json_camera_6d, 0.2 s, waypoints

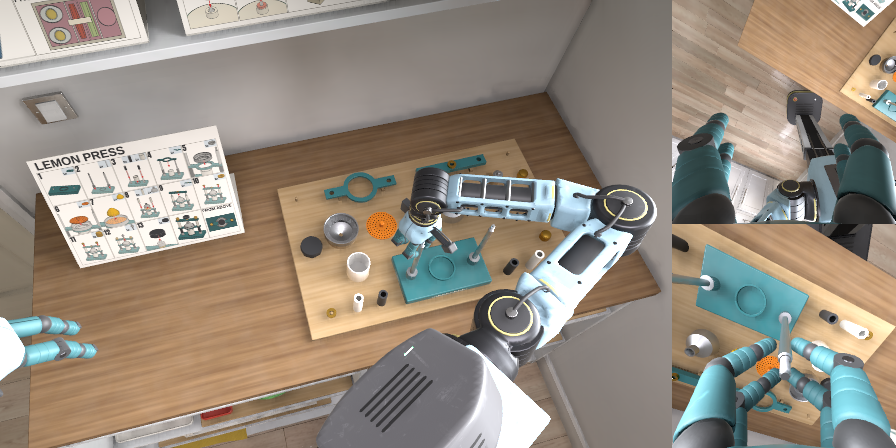R 172 42 1103, 1 46 89, -77 57 -28, 13, tips 19 -15 130, 19 15 130, -19 8 129, -19 -9 128. L -347 174 562, 0 46 89, 72 -61 32, 112, tips 19 66 131, 19 -66 131, -19 -66 131, -19 66 131. Base. Camera 2047, 0 -46 -89
{"right": {"position": [0.172, 0.042, 1.103], "rotation": [0.633, 0.687, -0.357, -0.774, 0.566, -0.285], "gripper": 0.013, "thumb": [0.019, -0.015, 0.130], "index": [0.019, 0.015, 0.130], "middle": [-0.019, 0.008, 0.129], "ring": [-0.019, -0.009, 0.128]}, "left": {"position": [-0.347, 0.174, 0.562], "rotation": [-0.690, -0.643, 0.334, 0.724, -0.612, 0.318], "gripper": 0.112, "thumb": [0.019, 0.066, 0.131], "index": [0.019, -0.066, 0.131], "middle": [-0.019, -0.066, 0.131], "ring": [-0.019, 0.066, 0.131]}, "base": [0.000, 0.000, 0.000]}

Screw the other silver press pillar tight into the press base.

{"right": {"position": [0.167, 0.060, 1.094], "rotation": [0.957, -0.258, 0.133, 0.290, 0.852, -0.436], "gripper": 0.012, "thumb": [0.019, -0.014, 0.129], "index": [0.019, 0.014, 0.130], "middle": [-0.019, 0.008, 0.128], "ring": [-0.019, -0.009, 0.128]}, "left": {"position": [-0.348, 0.174, 0.562], "rotation": [-0.690, -0.643, 0.334, 0.724, -0.612, 0.317], "gripper": 0.112, "thumb": [0.019, 0.066, 0.131], "index": [0.019, -0.066, 0.131], "middle": [-0.019, -0.066, 0.131], "ring": [-0.019, 0.066, 0.131]}, "base": [0.000, 0.000, 0.000]}
